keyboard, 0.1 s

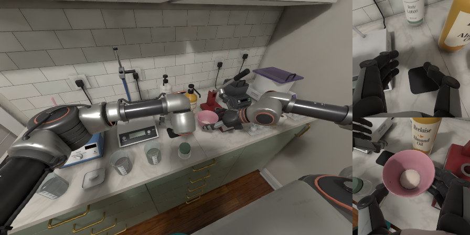R 180 407 433, -55 66 51, 68 0 74, 86, tips 0 -56 145, 23 52 146, 0 48 147, -23 43 147. L -31 420 465, -24 61 75, 97 22 13, 55, tips 0 37 145, 23 -35 147, 0 -36 147, -23 -35 147. Camera 507, 0 66 75, 100 0 0

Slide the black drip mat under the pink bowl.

R> a5 f1 x15 L> a11 r16 s13 i1 l1 z29 thumb 0 5 0 index 0 -5 0 middle 0 -5 0 ring 0 -5 0
